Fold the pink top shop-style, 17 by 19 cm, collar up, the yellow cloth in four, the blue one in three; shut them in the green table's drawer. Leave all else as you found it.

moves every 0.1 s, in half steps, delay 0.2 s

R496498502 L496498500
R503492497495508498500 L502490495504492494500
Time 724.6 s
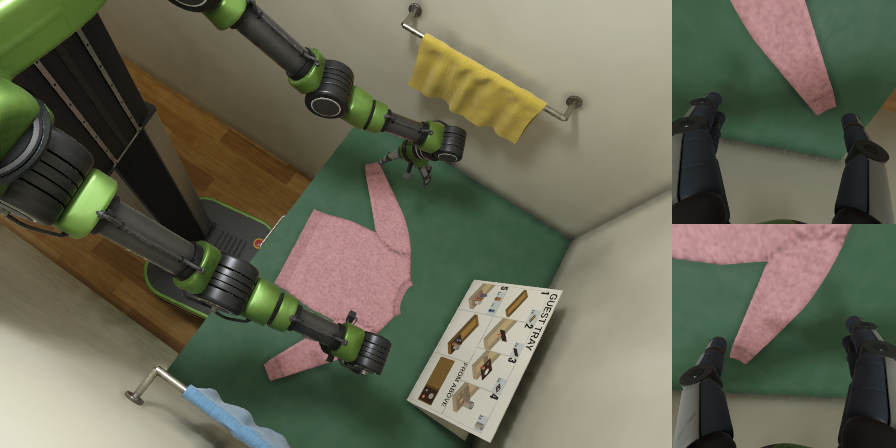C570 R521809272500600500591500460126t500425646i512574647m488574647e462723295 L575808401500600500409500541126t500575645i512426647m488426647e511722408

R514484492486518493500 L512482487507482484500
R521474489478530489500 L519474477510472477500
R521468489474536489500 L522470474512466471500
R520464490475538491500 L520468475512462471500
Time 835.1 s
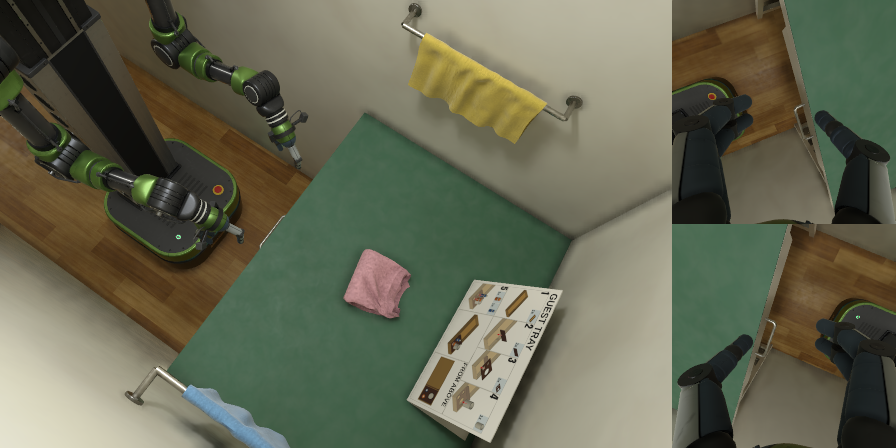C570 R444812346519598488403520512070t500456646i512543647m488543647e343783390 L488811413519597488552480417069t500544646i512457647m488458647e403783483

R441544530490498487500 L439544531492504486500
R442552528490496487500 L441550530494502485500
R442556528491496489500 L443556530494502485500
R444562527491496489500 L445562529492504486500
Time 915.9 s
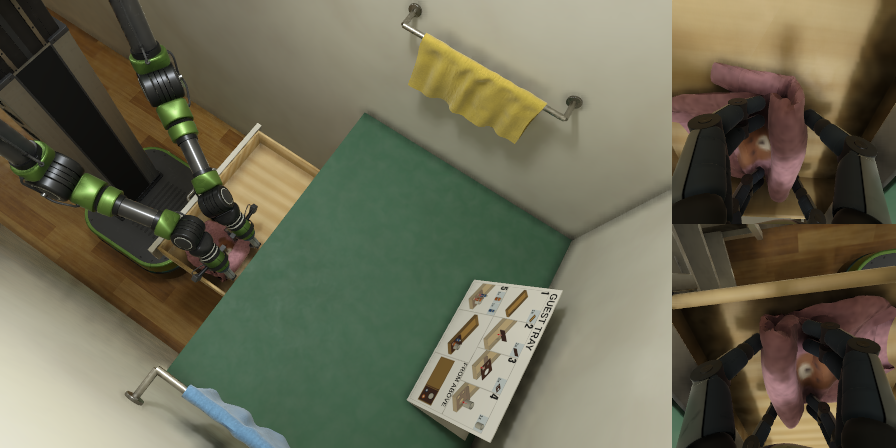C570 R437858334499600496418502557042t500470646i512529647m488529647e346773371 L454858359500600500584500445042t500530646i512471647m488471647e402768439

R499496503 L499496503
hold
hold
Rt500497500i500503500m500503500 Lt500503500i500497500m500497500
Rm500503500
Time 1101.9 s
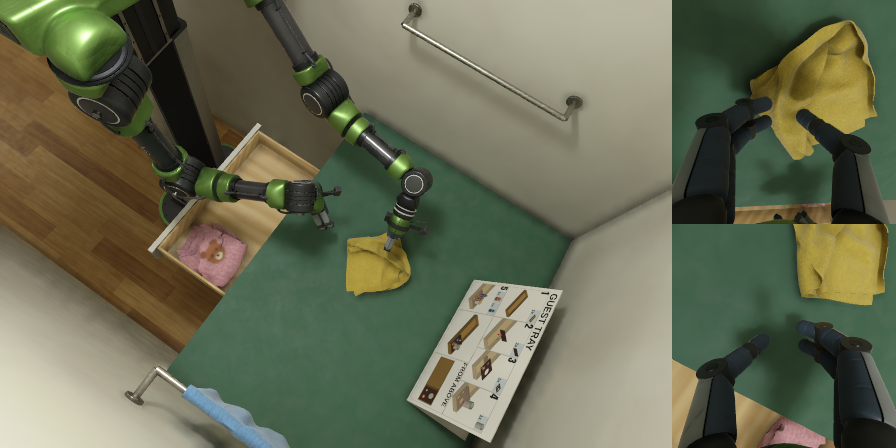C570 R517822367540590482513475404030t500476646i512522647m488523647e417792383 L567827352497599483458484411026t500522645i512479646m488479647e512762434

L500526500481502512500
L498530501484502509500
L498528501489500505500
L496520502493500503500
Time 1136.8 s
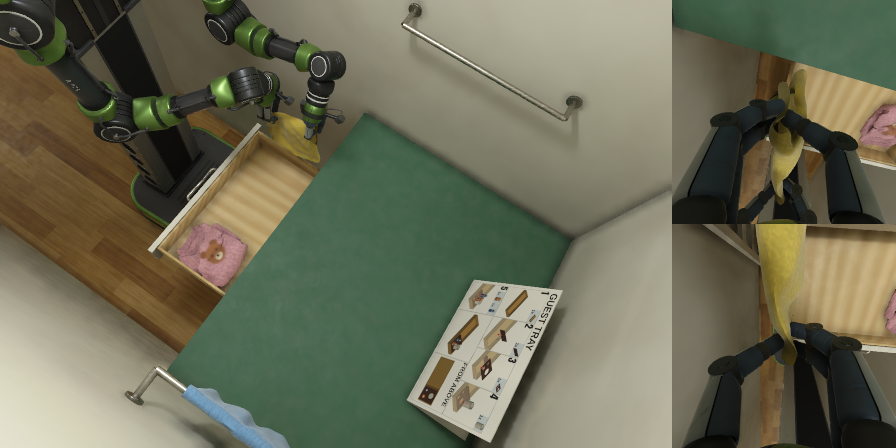C570 R476799441512599500458505409002t500493641i512512645m488512645e379763408 L506799428503600505458506410000t500505641i512493644m488492644e444761489

R501536560509514496500 L495536545507512497500
R502538553507512495500 L497536540507510497500
R503534544505510496500 L498534533507508497500
R503528533505508496500 L499528524506508498500
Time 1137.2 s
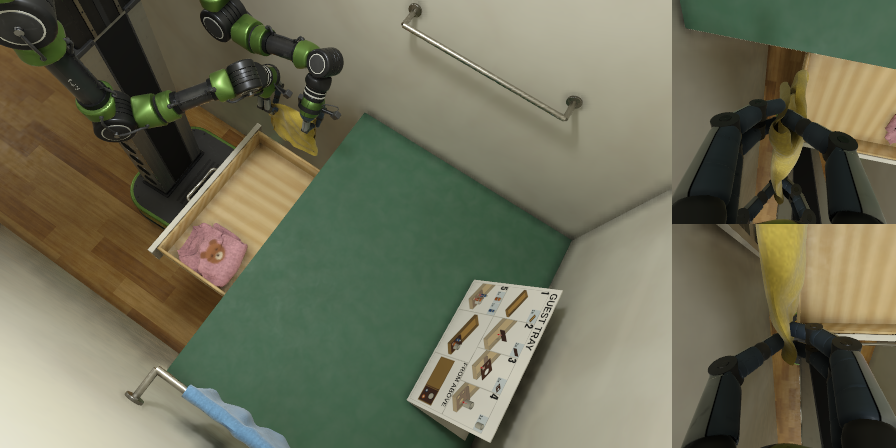C570 R476804452514599504451511413002t500493641i512511645m488512645e378763409 L505804436506599509451510413000t500505641i512493644m488492644e440762492

R502520525 L500520517
R500512515 L498512512
R499506509
hold
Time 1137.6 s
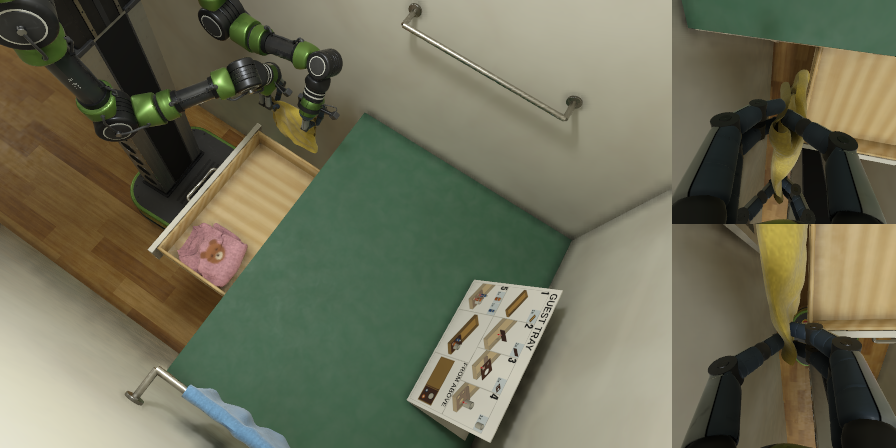C570 R477808458516599506448513416002t500493641i512511645m488512645e378763409 L506809440507599511448513416000t500505641i512493644m488492644e438762494

L498500501
hold
hold
hold
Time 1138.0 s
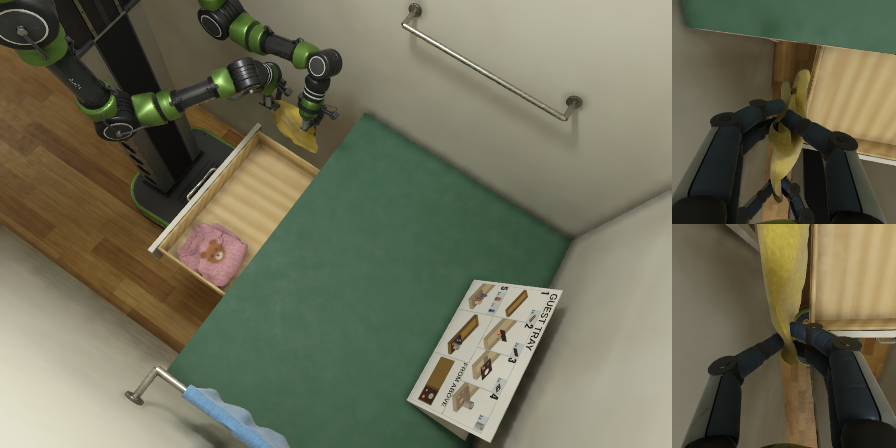C570 R477809458516599506448514416002t500493641i512511645m488512645e378763409 L505809440507599511448514416000t500505641i512493644m488492644e438762494

hold
L497498499
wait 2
R498500501 L499500498
R498502501 L499502498
R498506501 L497506499
R497510499 L498510501501502497500
R496516500501502497500 L496514502
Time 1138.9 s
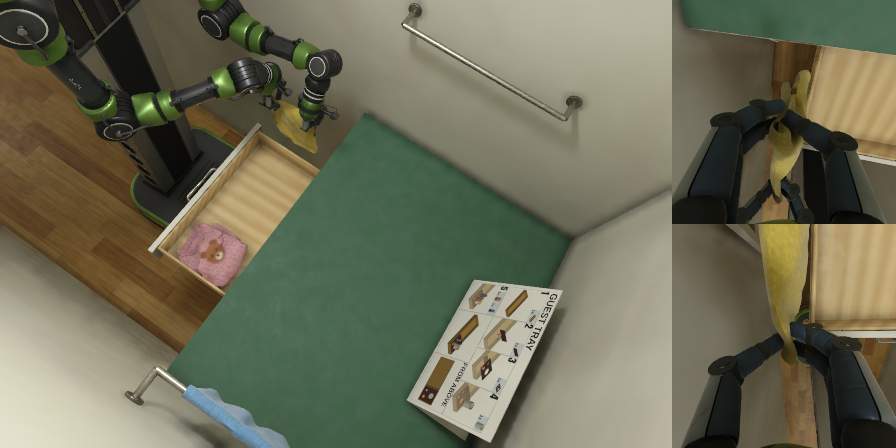C570 R477809458516599506448514416002t500493641i512511645m488512645e378763409 L506809440507599512448514416000t500505641i512493644m488492644e438762494

R496520500 L496518502
R496524500 L496522500
R497526499499500498500 L496526500499500498500
R497530499498500496500 L496530500
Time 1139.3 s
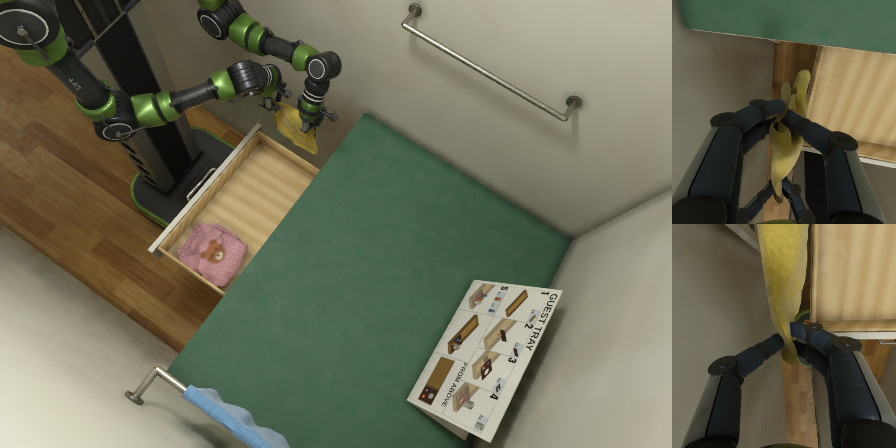C570 R477811458517598506447514416002t500493641i512511645m488512645e377763409 L506811440508599512447514416000t500505641i512493644m488492644e438763494

R496532500 L496532500
R496534500500502496500 L496534500501502497500
R496534500500502496500 L495534498
R494534496500502496500 L491532495500502496500
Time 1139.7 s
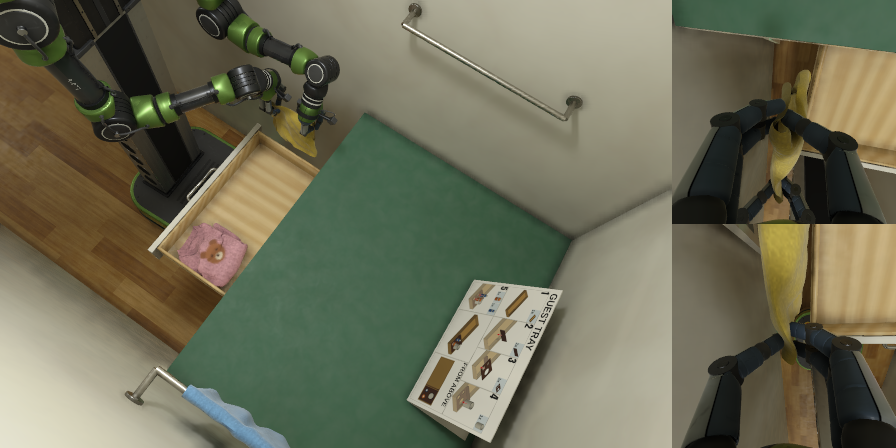C570 R477817458518598505447514416002t500493641i512511645m488512645e377763409 L505817440509599512447514416000t500505641i512493644m488492644e437763495

R490532491502502495500 L489532489500500496500
R484530483 L484528483502502495500
R481526475502502495500 L481528475
R479524470502502495500 L479524470502502495500
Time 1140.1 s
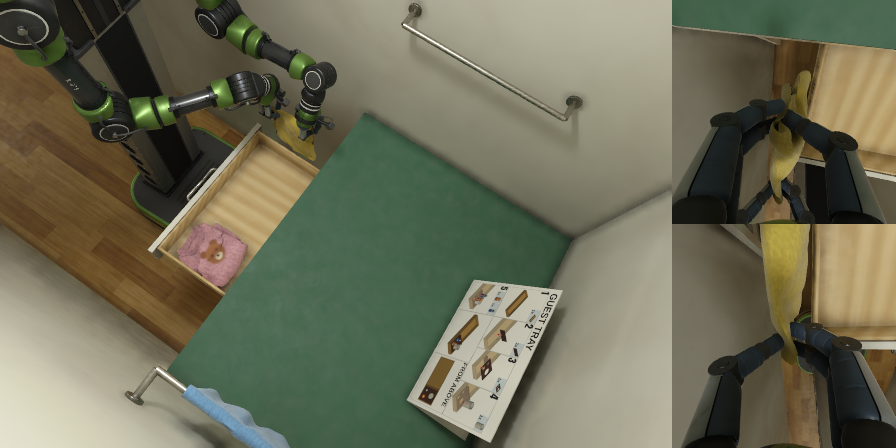C570 R476822458520598506447516417002t500493641i512511645m488512645e375763408 L504822439511599512447516417000t500505641i512493644m488492644e436763495

R478522468502502495500 L478522468
R478518468 L477518466502500495500
R477516466503502497500 L477516466
R477514466503500497500 L477514466503500497500
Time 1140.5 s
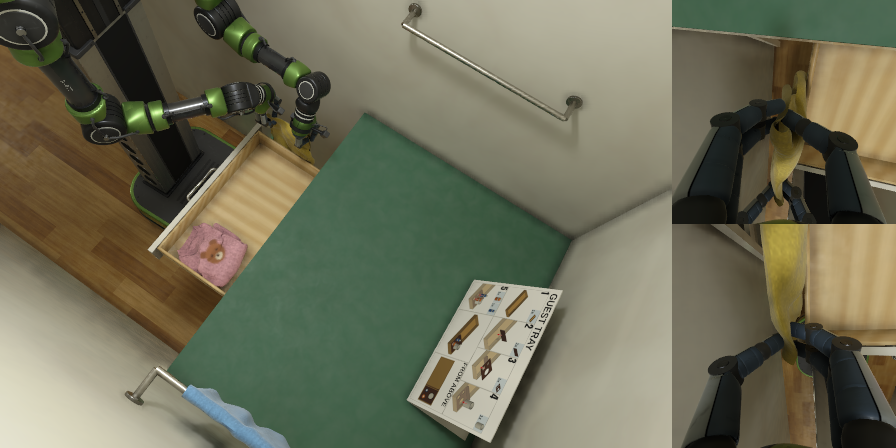C570 R474826454523597507446518418002t500493641i512511645m488512645e370763406 L502826436513598513446518418000t500505641i512493644m488492644e435763495

R475514465503500497500 L477512466
R477512466502500495500 L477512466500502496500
R476514467 L476512467500502496500
R477516470 L476514469
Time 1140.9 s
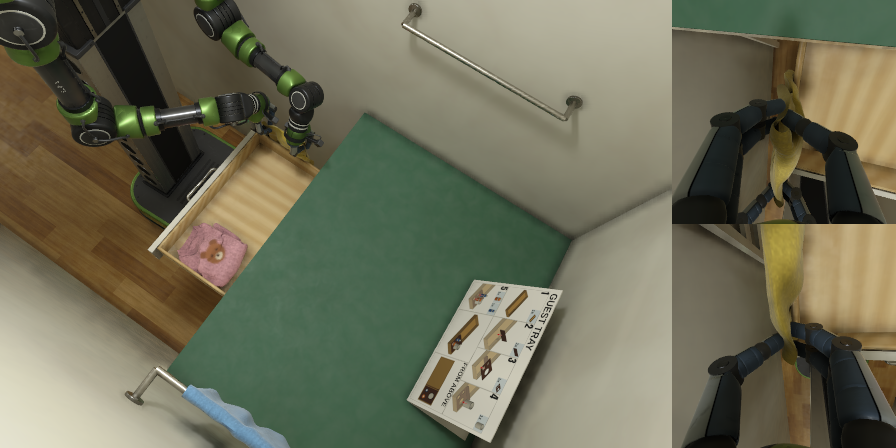C570 R470829448525597508446520418002t500493641i512511645m488512645e365763405 L498829430515598515447521418000t500505641i512493644m488492644e436763493

R477518470501502497500 L479516470501500497500
R480522472 L480522472501500497500
R481524473501500497500 L481524473501500497500
R481528473501500497500 L481526473501500497500
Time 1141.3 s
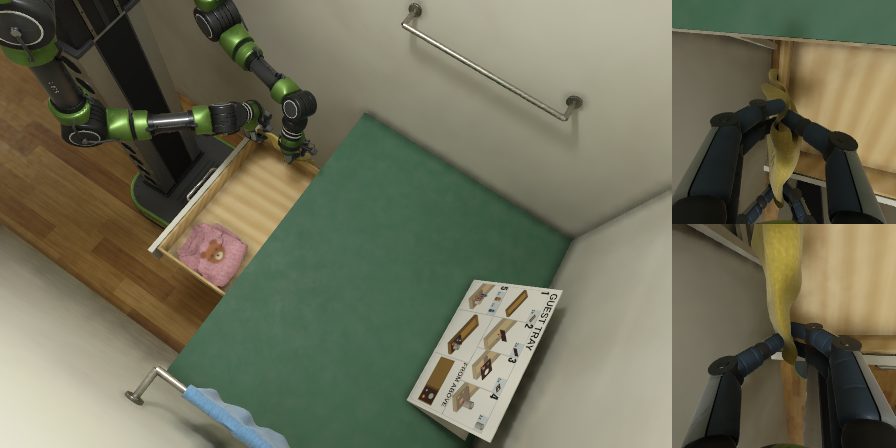C570 R467832443526596509447522418002t500493641i512511645m488512645e360763404 L495832424517597515446522418000t500505641i512493644m488492644e436763492

R481530475501500497500 L481528475501500497500
R481530475503500497500 L481530475501500497500
R482530477 L481530475501500497500
R481530475501500497500 L482530477501500497500
